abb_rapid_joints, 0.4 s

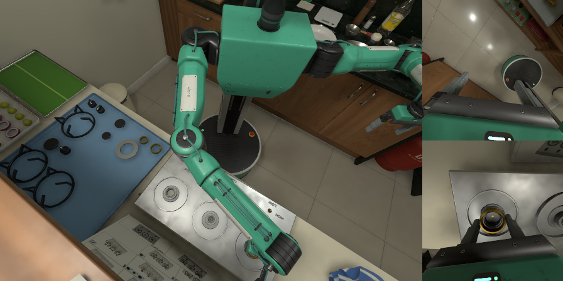R joints 84 0 -82 47 80 -91 62, 744 19 105, 0 -1 -100, -28 -96 0, 59. L joints 103 105 -80 130 -78 109 -153, 312 505 245, 0 0 -100, 0 -100 0, 110. Torso joints 605. Base. Camera 726 -186 833, -46 4 -89, -6 100 7
T_ROB_R: MoveAbsJ [84.3,0.5,-82.3,46.9,80.2,-91.5,62.3], vmax, fine, tool0;
T_ROB_R: g_MoveTo 59.0;
T_ROB_L: MoveAbsJ [103.1,104.7,-80.4,129.8,-78.1,109.1,-153.2], vmax, fine, tool0;
T_ROB_L: g_MoveTo 110.0;
Set_torso [605.5];
Set_base [0.0,0.0,0.0];

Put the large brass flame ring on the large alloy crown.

T_ROB_R: MoveAbsJ [84.2,0.4,-82.3,46.5,80.2,-91.5,62.1], vmax, fine, tool0;
T_ROB_R: g_MoveTo 74.0;
